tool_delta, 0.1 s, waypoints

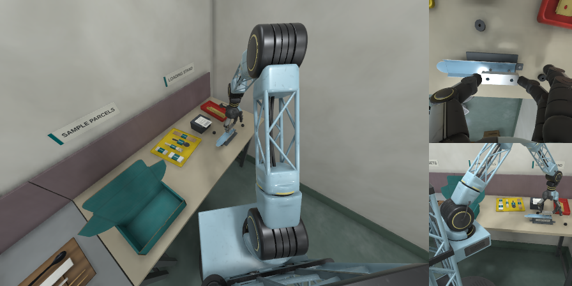R 121 716 754, 0 100 0, 58 0 81, 74, tips 0 -51 176, 30 96 176, 0 46 178, -30 95 176. Camera 819, 0 77 64, 100 0 0

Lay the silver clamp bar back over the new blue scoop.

R500500507500501501486t500513499i500500500m500481497r500500500
